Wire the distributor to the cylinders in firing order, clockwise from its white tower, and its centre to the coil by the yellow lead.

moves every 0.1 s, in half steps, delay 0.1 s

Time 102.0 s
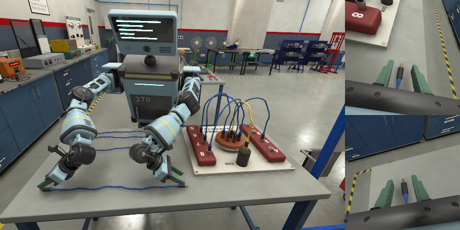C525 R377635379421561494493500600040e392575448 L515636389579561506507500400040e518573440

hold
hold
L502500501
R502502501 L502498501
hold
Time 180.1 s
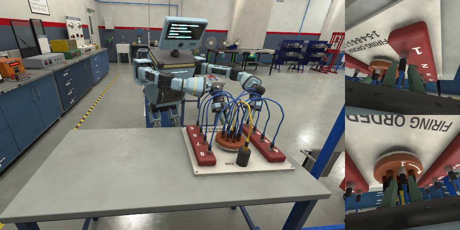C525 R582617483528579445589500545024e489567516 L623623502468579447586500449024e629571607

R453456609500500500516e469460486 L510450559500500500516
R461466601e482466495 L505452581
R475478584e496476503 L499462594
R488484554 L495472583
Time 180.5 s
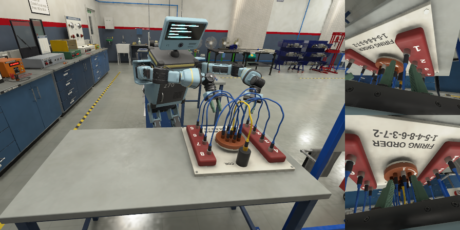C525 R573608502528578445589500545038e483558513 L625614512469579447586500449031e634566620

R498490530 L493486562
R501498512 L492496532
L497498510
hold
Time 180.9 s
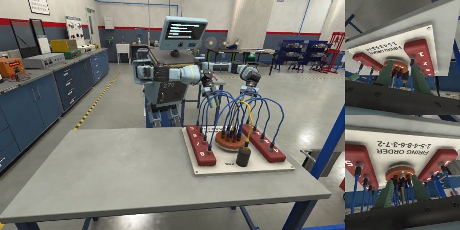C525 R571605512528579445589500545040e484556514 L623609528469579447586500449040e637564634

R500500500
hold
hold
hold
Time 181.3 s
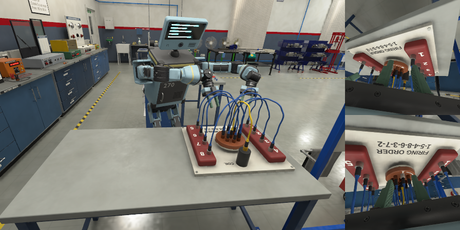C525 R571605512527579445589500545040e484556514 L623609528468579447586500449040e637564634

hold
hold
hold
hold
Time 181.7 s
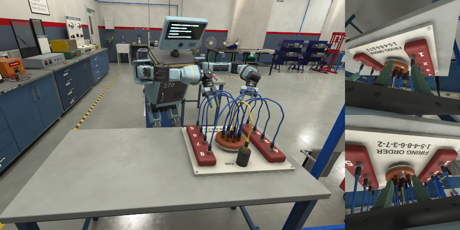C525 R571605512527579445589500545040e484556514 L623609528468579447586500449040e637564634

done
